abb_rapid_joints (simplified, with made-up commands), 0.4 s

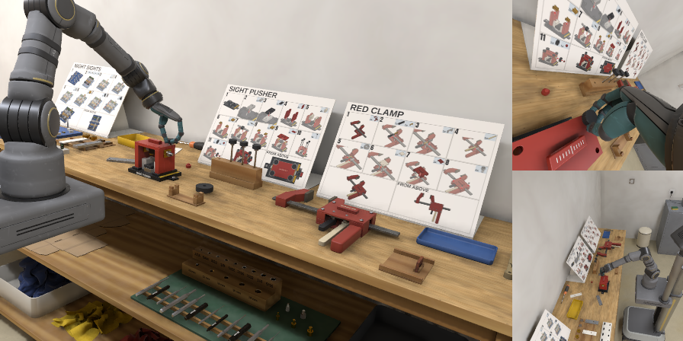R joints -38 20 -27 109 -37 48 96, 493 8 114, -1 0 -100, 51 -86 0, 10, tips 10 27 104, 21 54 106, 4 46 101. Torso joints 559. Base. Camera -444 -924 422, 80 53 -28, 57 -82 7
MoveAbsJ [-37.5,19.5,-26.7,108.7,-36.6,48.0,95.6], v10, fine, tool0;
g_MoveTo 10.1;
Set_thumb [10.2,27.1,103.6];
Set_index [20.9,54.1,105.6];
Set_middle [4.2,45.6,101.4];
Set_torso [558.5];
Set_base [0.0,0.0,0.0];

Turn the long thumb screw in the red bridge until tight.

MoveAbsJ [-37.5,21.3,-26.5,106.1,-35.1,50.2,96.7], v30, fine, tool0;
g_MoveTo 0.3;
Set_thumb [15.9,55.1,90.3];
Set_index [17.5,36.1,98.7];
Set_middle [4.1,41.8,99.0];
Set_base [0.2,0.0,0.0];
